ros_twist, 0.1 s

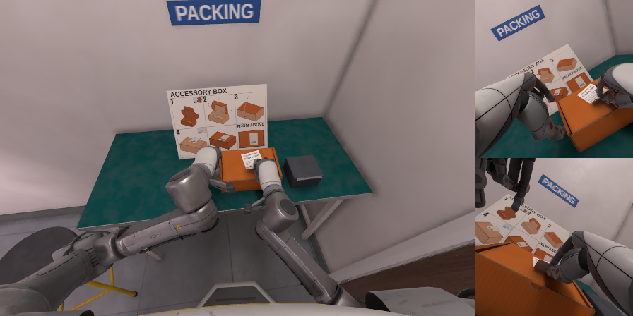R 556 -99 103, 69 11 -72, 72 -2 69, 0, tips 18 46 134, 20 57 134, 7 48 68, -11 46 60. L 515 36 170, 34 -19 -92, -94 2 -35, 39, tips 12 -13 134, 16 -89 135, 7 -47 80, -11 -44 71. Base. Head -3 50. Camera 130 -4 674, 64 -3 -77, -5 -100 0

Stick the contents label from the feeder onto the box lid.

right_twist: {linear: {x: 0.019, y: 0.002, z: 0.008}, angular: {x: 0.11, y: 0.66, z: 0.08}}
right_gripper: {position: 0.000}
right_thumb: {thumb_x: -0.016, thumb_y: -0.029, thumb_z: 0.006}
right_index: {index_x: 0.021, index_y: 0.028, index_z: 0.009}
right_middle: {middle_x: 0.000, middle_y: 0.000, middle_z: 0.000}
right_ring: {ring_x: 0.000, ring_y: 0.000, ring_z: 0.000}
left_twist: {linear: {x: 0.000, y: 0.000, z: 0.000}, angular: {x: 0.00, y: 0.00, z: 0.00}}
left_gripper: {position: 0.039}
left_thumb: {thumb_x: 0.000, thumb_y: 0.000, thumb_z: 0.000}
left_index: {index_x: 0.000, index_y: 0.000, index_z: 0.000}
left_middle: {middle_x: 0.000, middle_y: 0.000, middle_z: 0.000}
left_ring: {ring_x: 0.000, ring_y: 0.000, ring_z: 0.000}
cmd_vel: {linear: {x: 0.000, y: 0.000}, angular: {z: 0.00}}
head: {pan: 0.00, tilt: 0.00}
